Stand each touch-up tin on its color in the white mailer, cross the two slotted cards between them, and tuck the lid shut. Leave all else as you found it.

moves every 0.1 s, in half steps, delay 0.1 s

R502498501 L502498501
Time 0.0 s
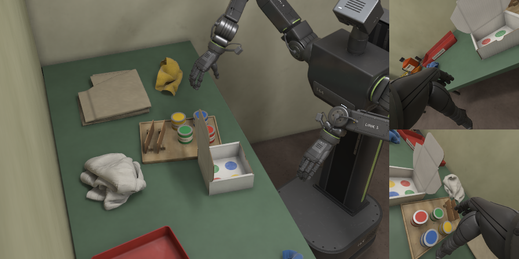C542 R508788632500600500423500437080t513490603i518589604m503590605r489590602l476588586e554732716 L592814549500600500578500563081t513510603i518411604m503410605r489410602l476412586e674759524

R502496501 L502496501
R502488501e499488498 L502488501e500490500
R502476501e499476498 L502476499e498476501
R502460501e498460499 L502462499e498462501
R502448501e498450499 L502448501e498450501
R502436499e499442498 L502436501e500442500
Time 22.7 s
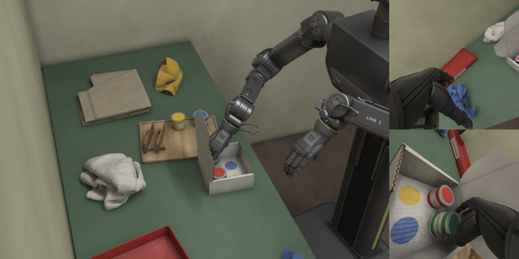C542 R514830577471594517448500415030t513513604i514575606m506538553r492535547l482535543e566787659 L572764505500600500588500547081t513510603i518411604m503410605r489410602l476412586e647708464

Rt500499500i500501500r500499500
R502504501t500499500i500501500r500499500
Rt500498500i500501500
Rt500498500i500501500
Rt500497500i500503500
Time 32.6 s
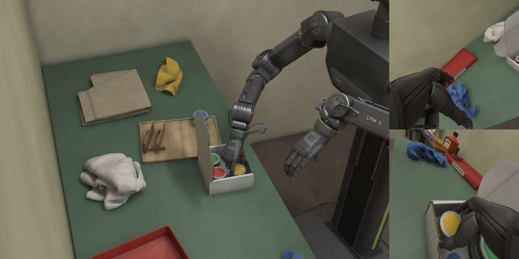C542 R534832564515599491448500415042t512503605i512577605m506537554r492534549l482534544e566787658 L572764505500600500588500547081t513510603i518411604m503410605r489410602l476412586e647708464

R501464502m500500505r500500504l501499503
R495448512500502500500l501499502
R487448530501504502500r500500502
R477458560503506503500r500500502l500500501
R464466588503508503500l500500501
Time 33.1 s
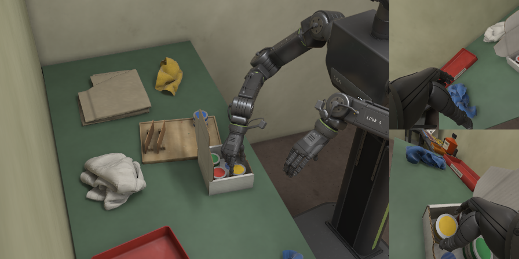C542 R533826565514599491447500415042t513502605i512576605m506537562r492534554l482532548e564785660 L572764505500600500588500547081t513510603i518411604m503410605r489410602l476412586e647708464

R455472609503508503500t500496500i500504500l500500501
R448474622503508503500l500500501
R445478627503508503500
R443482627503508503500
R441486626503508503500
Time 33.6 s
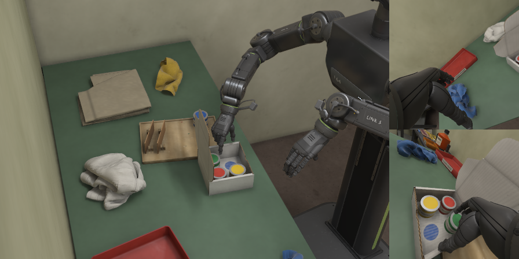C542 R524820585511599492443500418047t513498605i512580605m506537562r492534555l482532550e564774676 L572764505500600500588500547081t513510603i518411604m503410605r489410602l476412586e647708464

R441490626503508503500
R441494626503508503500
R443500627503510503500
R446504629503510503500
R450506629503510503500
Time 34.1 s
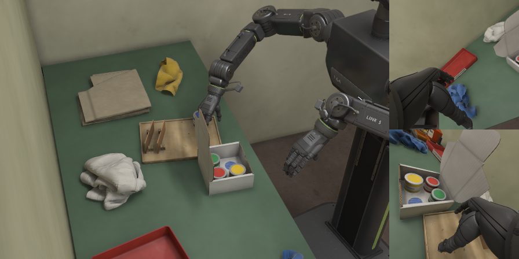C542 R512819610509599493438500421048t513498605i512580605m506537562r492534555l482533550e566757689 L572764505500600500588500547081t513510603i518411604m503410605r489410602l476412586e647708464

R458504619503508503500
R467502600503506503500
R477498570
hold
R496498518
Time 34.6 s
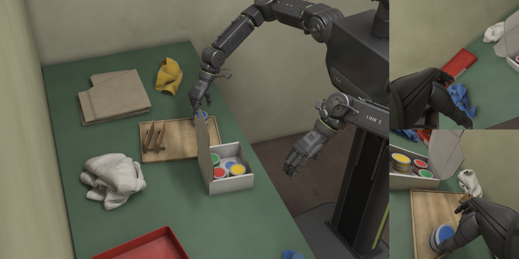C542 R503820632507600494434500425048t513498605i512580605m506537562r492534555l482533550e567744694 L572764505500600500588500547081t513510603i518411604m503410605r489410602l476412586e647708464

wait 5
R504498499
hold
R504500499
hold
hold
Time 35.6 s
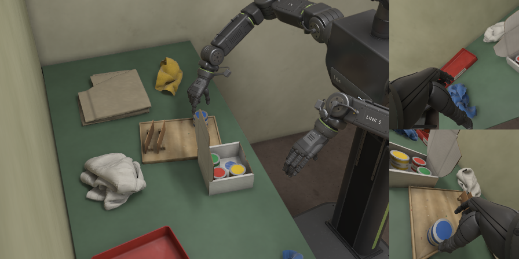C542 R502820634507600494434500425048t513498605i512580605m506537562r492534555l482533550e567743695 L572764505500600500588500547081t513510603i518411604m503410605r489410602l476412586e647708464

hold
R504512499
R502526501
R502538501
R502542501
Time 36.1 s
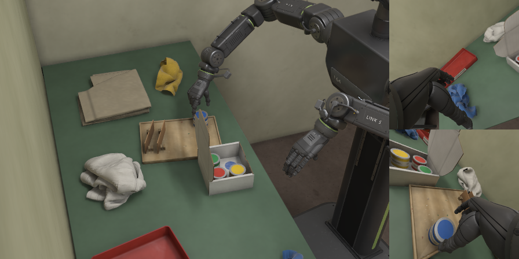C542 R502822635507600494434500425048t513498605i512580605m506537562r492534555l482533550e567745694 L572764505500600500588500547081t513510603i518411604m503410605r489410602l476412586e647708464

R502542499
R502536499t500502500i500498500
R504524499t500504500i500496500
R504514499i500496500
Rt500503500i500496500
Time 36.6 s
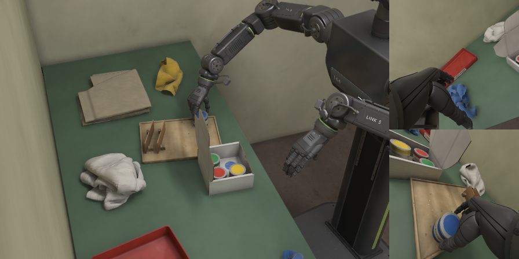C542 R502830635507600494434500425043t513501605i512577605m506537562r492534555l482533550e568752693 L572764505500600500588500547081t513510603i518411604m503410605r489410602l476412586e647708464

Rt500503500i500496500
Rt500503500i500496500
Rt500503500i500496500
Rt500503500i500496500
Ri500501500
Rt500503500
Ri501495500
R503488497t500511499i501485499m500500498r500500498l500501498
R506470492500498500500t501520498i502477497m500500497l501500498
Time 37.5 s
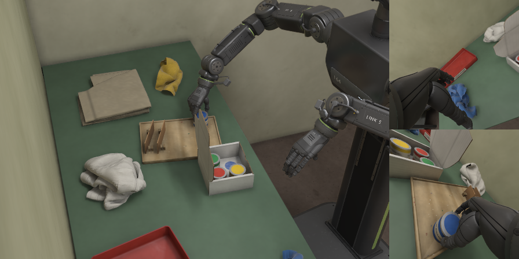C542 R502830635507600494434500425035t513507605i512573605m506537562r492534555l482533550e569753692 L572764505500600500588500547081t513510603i518411604m503410605r489410602l476412586e647708464

R517454473500494500500t502522497i502478497r500500497l501500498
R533442446500492500500t502525496i502477496m500500497l501500498
R549438419500490500500r500500498
R558436400500490500500m500500497r500500498l500500498
R562438386500490500500t502524496r500500498l500500498
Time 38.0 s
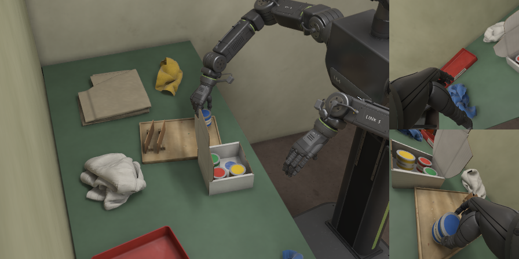C542 R506823628507600495437500422033t513508605i513570605m506537558r492534552l483533547e567748694 L571764505500600500588500547081t513510603i518411604m503410605r489410602l476412586e647708464

R567444378498492501500
R566448375498492501500m500500498r500500498l500501498
R565454373498492501500
R562464369498490501500
R562478367498490501500t501523497m500501498r500501499l500501499
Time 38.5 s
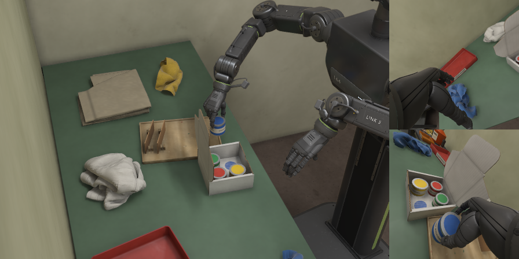C542 R519813604507600495442500419033t513508605i513570605m506537555r492534549l482534544e566756689 L572764505500600500588500547081t513510603i518411604m503410605r489410602l476412586e647708464

R557496379498490501500
R548510400498490501500
R537514430t501524496r499501499
R523510461
hold
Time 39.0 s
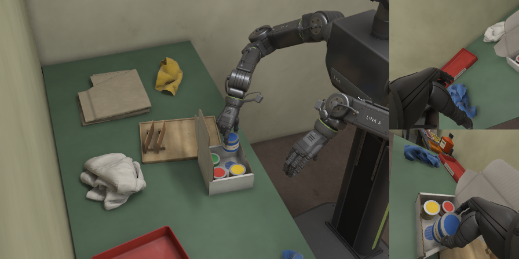C542 R529812582508600495447500415033t513507605i513569605m506538553r492535548l482535543e563773675 L572764505500600500588500547081t513510603i518411604m503410605r489410602l476412586e647708464

R505498497500498500500
hold
hold
R501518502
R501538502
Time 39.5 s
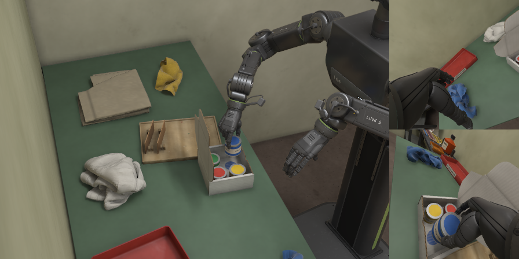C542 R530813580508600495448500414033t513508605i513570605m506538553r491535548l482535543e563775673 L572764505500600500588500547081t513510603i518411604m503410605r489410602l476412586e647708464

R501560502
R501568502
R502570501
R502564501
R502548501
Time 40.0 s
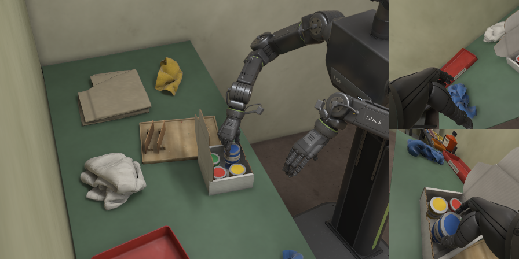C542 R530824580508600495448500414033t513508605i513570605m506538553r491535548l482535543e565778672 L572764505500600500588500547081t513510603i518411604m503410605r489410602l476412586e647708464

R502536501t501518498i501482498r500501499
R502520501t500506500i500494500
R502510501t500499500i500501500r500499500
Rt500499500r500499500
Rt500498500i500501500
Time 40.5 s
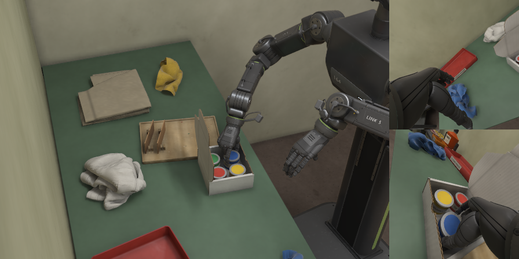C542 R530831580508600495448500414035t513506605i512571606m506538553r491535547l482535543e567780671 L572764505500600500588500547081t513510603i518411604m503410605r489410602l476412586e647708464

Rt500498500i500502500
Rt500496500i500504500
hold
Rt500498500m500499504r500500503l500498502
Rm500498506r500499503l500498504
Rm500499506r500499506l500499504
R500498500t500501500m500500505
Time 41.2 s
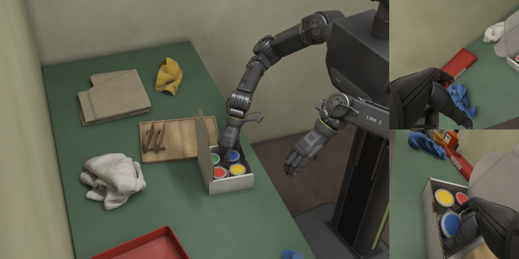C542 R530832580508600495448500414042t513502605i512576605m506536556r491534550l482533545e567780671 L572764505500600500588500547081t513510603i518411604m503410605r489410602l476412586e647708464

Rm500501504
Rr500500502l501500501
Rl501500501
R501500502l500500501
Rr500500501l500500501
Rl500500501
R502486501l500500501
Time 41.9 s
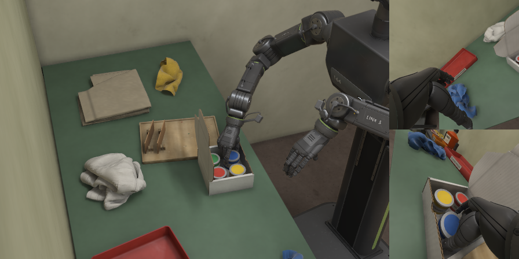C542 R530832580508600495448500414041t513503605i512576605m506537562r492534555l482533549e567780671 L572764505500600500588500547081t513510603i518411604m503410605r489410602l476412586e647708464

R502462501
R500442506501506502500
R495436518502518501500l501500501
R491444529504528501500
R487454537504530501500
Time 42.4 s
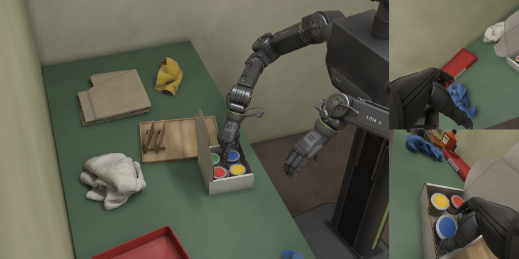C542 R529825581507600495446500416041t513503605i512576605m506537562r492534556l482533550e566778673 L572764505500600500588500547081t513510603i518411604m503410605r489410602l476412586e647708464

R488468534502524501500
R494480522
hold
R499496504
hold
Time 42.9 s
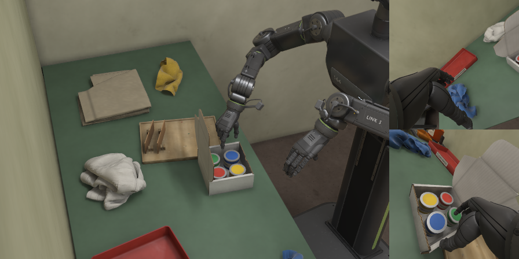C542 R527819587506600496434501425041t513503605i512576605m506537562r492534556l482533550e567775676 L572764505500600500588500547081t513510603i518411604m503410605r489410602l476412586e647708464

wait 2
Li501500500r500507501l500501501
Lm501500500r500532497l501517506
Li502500500m502500500r501553476l505544499
Lr502545460l506552476
Lr501522459l504534460
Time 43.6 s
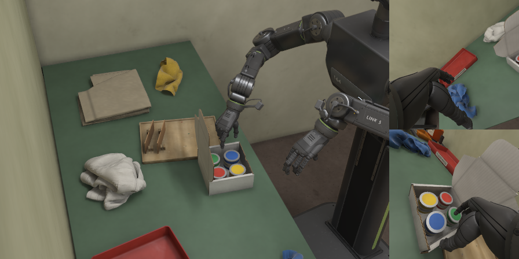C542 R527819587506600496434501425041t513503605i512576605m506537562r492534556l482533550e567775677 L572764505500600500588500547081t513510603i519411604m504410605r490445597l478433592e647708464

hold
Ll500499485
Ll500500496
Rt500499500i501501500m500500501 Lr500500499l500500498
Rt500497500i502504500m499500510
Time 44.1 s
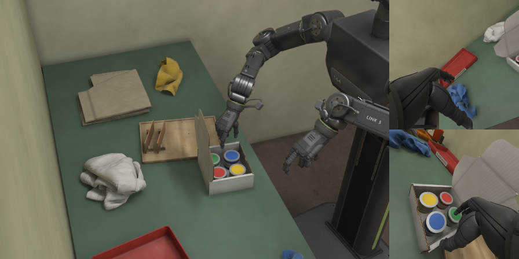C542 R527819587506600496434501425041t513503605i512576605m506537562r492534556l482533550e567775677 L572764505500600500588500547081t513511603i520411604m505410605r491467556l482467551e647708464

Rt500492500i505508500m498512529
Rt500489499i505508500m499531539
Rt500491499i505509499m500548531
Rt500495499m501537514
Ri502503499m501523501
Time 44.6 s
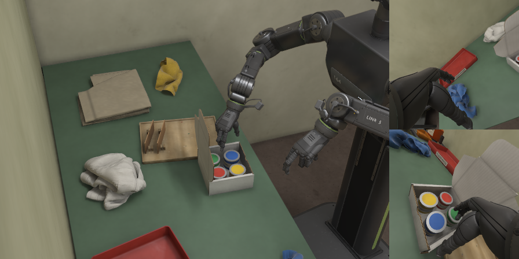C542 R527819587506600496434501425077t513491604i519588605m504574606r492534556l482533550e567775677 L572764505500600500588500547081t513511603i520411604m505410605r491467556l482467550e647708464

Rm501510499
hold
R497494513502506501500t500505501i500494501m500493500
R487486537502514501500t500511501i500488501m500488500
R472478564504526501500t500515501m500488500
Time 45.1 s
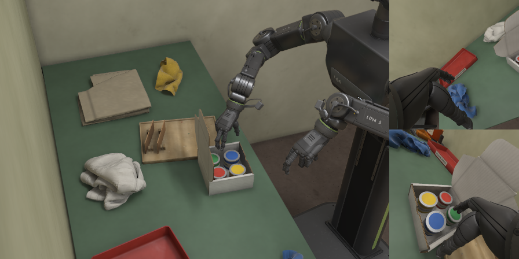C542 R527818588506600496433501426078t513493604i520584606m505584605r492534556l482533550e567775677 L572764505500600500588500547081t513511603i520411604m505410605r491467556l482467550e647708464

R455470587505538503500t500512500i500494499m500488500
R437466596505544503500t500511500i500494499m500488500
R420466594507548504500t500512500i500491500m500488500
R408472581507550504500t500512500i500490500m500488500
R397478565509550504500t500511500i500489500m500488500
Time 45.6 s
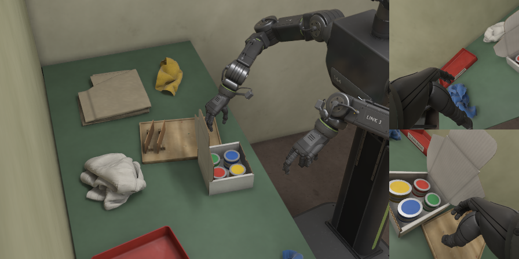C542 R515813604504600498416502446041t513513605i520569606m505565605r492534556l482533550e568767685 L572764505500600500588500547081t513511603i520411604m505410605r491467556l482467550e647708464

R389488549509550504500t500509500i500488500m500495500
R382496532509550504500t500503500i500494500m500496500
R379506518507552504500t500504500i500494500
R375514505509552504500t500504499i500497499m500496499l500500499
R374526495509550504500t500502500m500499500l500499500
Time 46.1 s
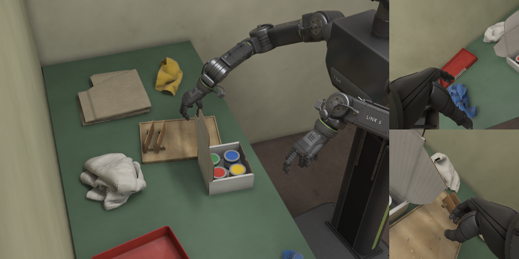C542 R492812612502600503402502478020t513523605i520556606m505555606r492534556l482533550e563770677 L572764505500600500588500547081t513511603i520411604m505410605r491467556l482467550e647708464

R373534489510550506500i500499500l500499500
R384540486510544506500l500500501
R403538487508538506500
R433528489505526505500
hold
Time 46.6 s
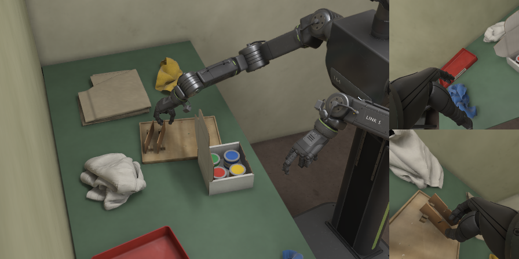C542 R469819611502600507400501510018t512524605i520554606m505555606r492534556l482533551e552777655 L572764505500600500588500547081t513511603i520411604m505410605r491467556l482467550e647708464

R486506495503506503500l500500499
hold
hold
hold
R500498500500500500500
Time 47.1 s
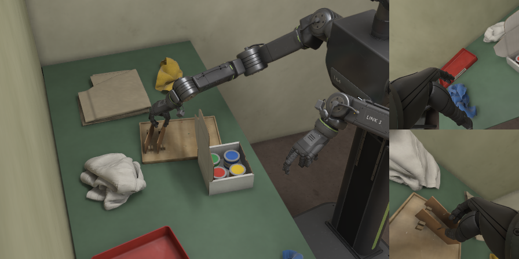C542 R466820610501600509401500514018t512524605i520554606m505555606r492533556l482533550e550777649 L572764505500600500588500547081t513511603i520411604m505410605r491467556l482467550e647708464

hold
R502508499t500504499i500498499m500498499
R503526497t501509498i500495499m500496499r500500498l500500499
R503540497500502500500t500503500i500498500m500499500r500501500l501500500
R501544498t500505499i500498500m500498500r500500499l501500499
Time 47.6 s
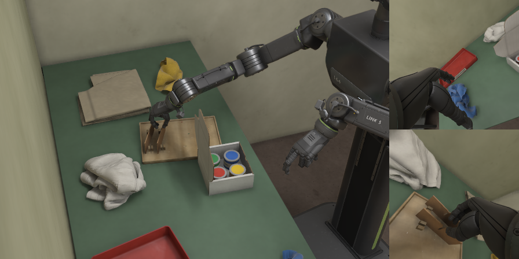C542 R465822610501600509401500514010t513529604i520551605m505552605r492534555l482533549e550777648 L572764505500600500588500547081t513511603i520411604m505410605r491467556l482467550e647708464

R502538499t500501501i500497501m500496501r500500501l500500501
R500524500t500503500i500496500
Rt500502501i500495500m500495500l500500501
Rt500504500i500494499m500494499
R501500502t500504500i500495500m500494499
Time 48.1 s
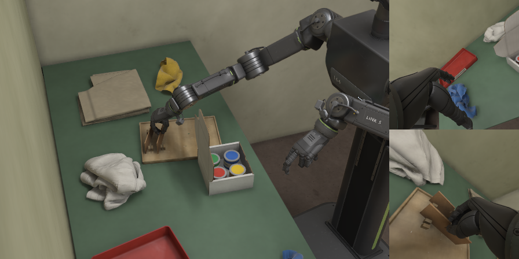C542 R465829610501600509401500515002t513532605i520547606m505547606r492534556l482533550e551778646 L572764505500600500588500547081t513511603i520411604m505410605r491467556l482467550e647708464

Rt500501500i500498500m500499500
Rt500506498i499498499m500499499r500500499l500500499
Rt501511496i499497498m500497498r500500497l500500498
Rt501513495i499495498m500495497l501500498
Rl501500498
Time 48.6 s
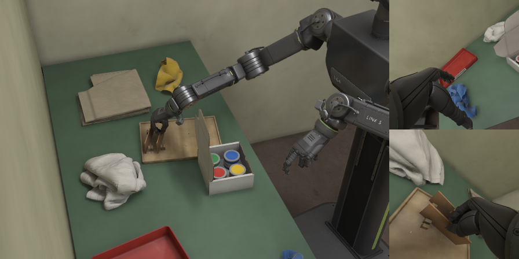C542 R465829610501600509401500515000t513534604i520545605m506545605r492534554l482533549e551778646 L572764505500600500588500547081t513511603i520411604m505410605r491467556l482467550e647708464

Ri498493498m499494497r500500498l501501498
Ri498493497r500500498
R502496499r500500498l500500498e495494503
R502480501500494500500
R505462503500488500500t502512496i499494498r500500498l500500498
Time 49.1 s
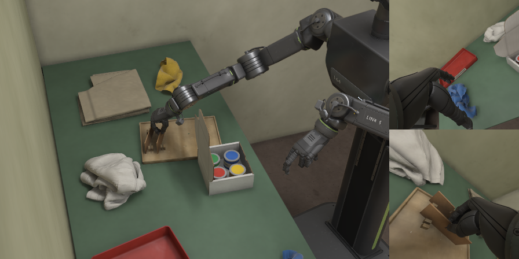C542 R465829610501600509401500515000t512534604i520545605m505545605r492534551l482533546e550778646 L572764505500600500588500547081t513511603i520411604m505410605r491467556l482467550e647708464

R512446507500476500500
R522438511498464501500
R535434515500456500500r500501498l500501499
R546436519500450500500
R559440519500448500500
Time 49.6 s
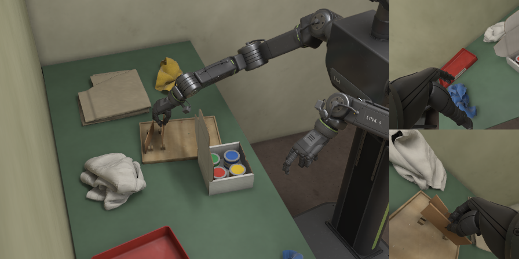C542 R468818612499600509400500495000t513534604i520545606m505545605r492534548l482534544e551775655 L572764505500600500588500547081t513511603i520411604m505410605r491467556l482467550e647708464

R569444519498448501500
R577450517498448499500
R582454511498448499500i498493497r500501499l500501499
R584460504499448498500
R584466498500448500500
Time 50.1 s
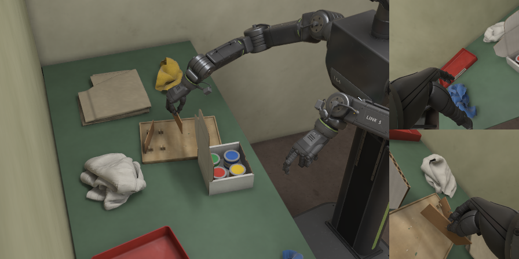C542 R482808615495600507408499460000t513534604i520545605m505545605r492535547l482535543e557768674 L572764505500600500588500547081t513511603i520411604m505410605r491467556l482467550e647708464

R584472490500448500500
R584476482499448498500
R582480474499448498500
R580484468499448498500
R576490461498448499500
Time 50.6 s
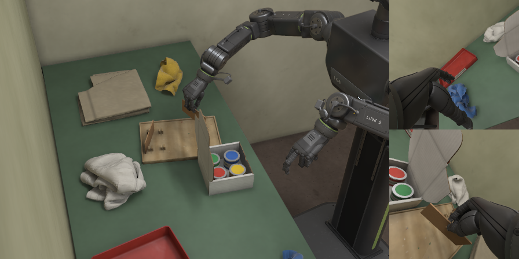C542 R498803612493600506428499431000t513534604i520545605m505545605r492535547l482535543e562758685 L572764505500600500588500547081t513511603i520411604m505410605r491467556l482467550e647708464

R573494456498448499500
R569500448498448499500
R565504441499448498500
R559506434498448501500
R554510430498448501500
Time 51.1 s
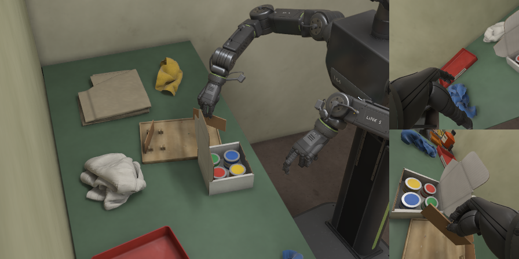C542 R511802602492600503456499410000t513534604i520545605m505545605r492535547l482535543e562756687 L572764505500600500588500547081t513511603i520411604m505410605r491467556l482467550e647708464

R549514427498448501500
R545518422500448500500
R538522417500448500500
R533524415500448500500
R527528410498448501500
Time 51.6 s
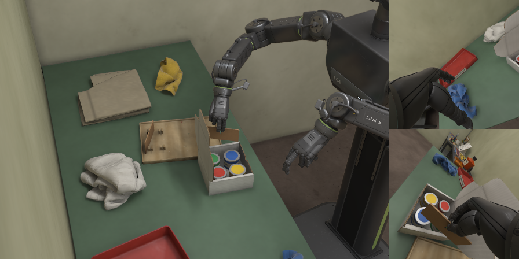C542 R520806587491600499491499400000t513534604i520545605m505545605r492535547l482535543e558765678 L572764505500600500588500547081t513511603i520411604m505410605r491467556l482467550e647708464

R524530411498450501500
R516530421498456501500
R512524437500466500500
R506516461500478500500
hold
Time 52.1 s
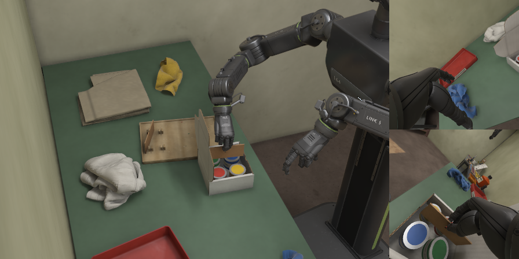C542 R524812571492600496521498402000t513534604i520545605m505545605r492535547l482535543e553774662 L572764505500600500588500547081t513511603i520411604m505410605r491467556l482467550e647708464

hold
hold
hold
hold
R502516501502498499500
R503534503502496499500
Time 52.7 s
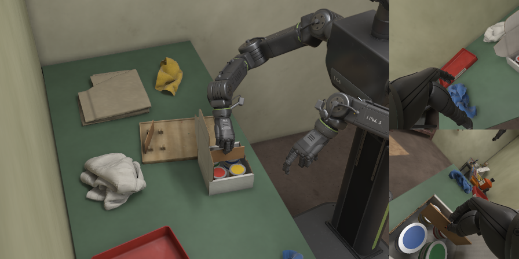C542 R524812570492600496524498403000t513534604i520545605m505545605r492535547l482535543e552775659 L572764505500600500588500547081t513511603i520411604m505410605r491467556l482467550e647708464

R503554503
R502562501
R502566501
R502562501t502512495m500495498r499501500
R502550501
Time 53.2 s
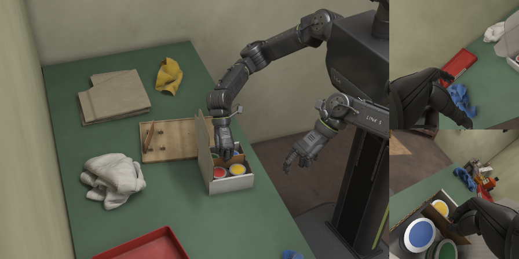C542 R524823570493600497526499403000t513534604i520545605m505545605r492535547l482535543e554777658 L572764505500600500588500547081t513511603i520411604m505410605r491467556l482467550e647708464

R502534501t502509497i499495498m500497499
R502520501t501503499i500498499m500499499r501500500
R502510501t500499500i500501500m499500500r501499500
Rt500499500i500501500m500501500
Rt500498500i500502500m500502500
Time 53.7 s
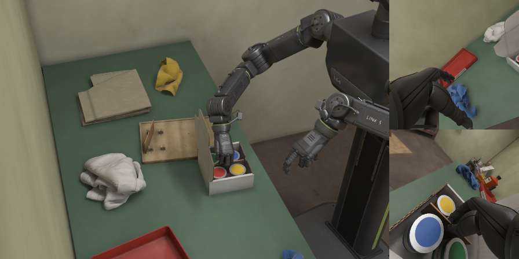C542 R524829570493600497526499403001t513532605i520546606m505546605r492535547l482535543e556780657 L572764505500600500588500547081t513511603i520411604m505410605r491467556l482467550e647708464

Rt500498500i500502500m500503500
Rt500495500i500505500m500505500r500500501l500499501
Rt500496500r500498502
Rr500499505l500498504
Rr499499503l500499503
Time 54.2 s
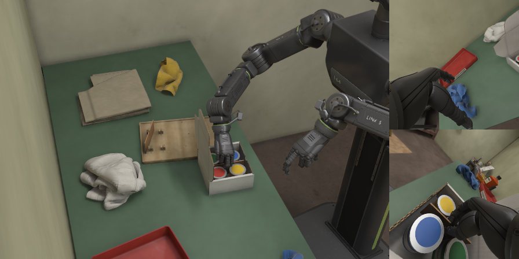C542 R524830570492600497526499403010t513528605i520551605m505551605r492534549l482534544e556780657 L572764505500600500588500547081t513511603i520411604m505410605r491467556l482467550e647708464

Rr499500502l501499505
R501488502500502500500r499501503
R501466502500504500500r500500504l501500503
R502448506500512500500r500501503
R501438512500526500500r500500502l500500501
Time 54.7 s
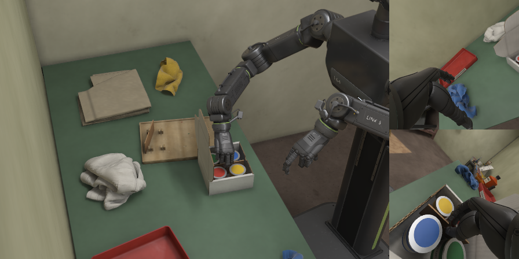C542 R524827570492600497525499403011t513527604i520552605m505551606r491534554l482533550e556779657 L572764505500600500588500547081t513511603i520411604m505410605r491467556l482467550e647708464

R500440525499538498500
R498444538499544498500
R493452552498548499500t500497500i500503500m500503500
R490460563498548499500
R484466571498548499500m500503500
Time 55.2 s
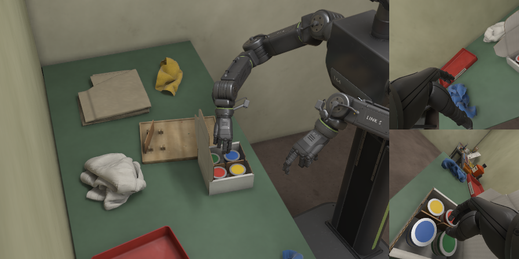C542 R523816576493600498498498400014t513526605i520553605m505553605r491534556l482533550e557775666 L572764505500600500588500547081t513511603i520411604m505410605r491467556l482467550e647708464

R482472577499548498500
R476476581499548498500
R470482583499550498500
R464486582498550499500
R460490581498550499500
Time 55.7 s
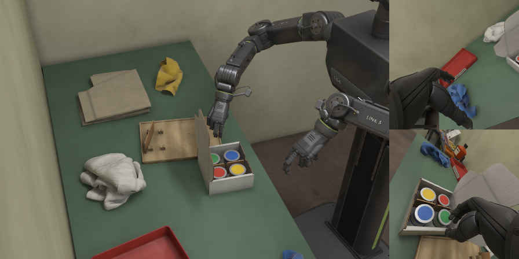C542 R518811592494600500465498406018t513524605i520554606m505555606r491534556l482533550e562768679 L572764505500600500588500547081t513511603i520411604m505410605r491467556l482467550e647708464

R455492578499548498500
R449496574499548498500
R443498567499548498500
R438500562500550500500
R434502555500550500500
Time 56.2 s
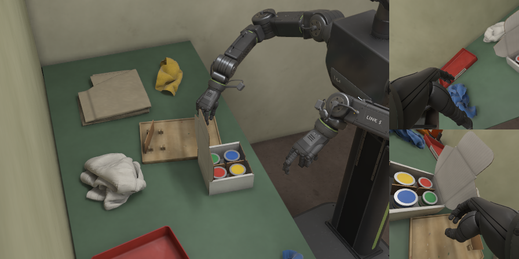C542 R508810607496600500436498423018t513524605i520554606m505555606r491534556l482533550e565761687 L572764505500600500588500547081t513511603i520411604m505410605r491467556l482467550e647708464

R430504548500550500500
R425506539498548501500
R421508531499548498500
R417510524499548498500
R413512515499550498500
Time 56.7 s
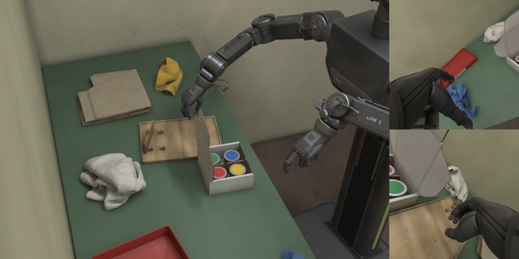C542 R493811615497600501414498449018t513524605i520554606m505555606r491534556l482533550e565764684 L572764505500600500588500547081t513511603i520411604m505410605r491467556l482467550e647708464

R409514508500550500500
R406516498500550500500
R406516490500550500500
R405518484500548500500
R405520478500548500500
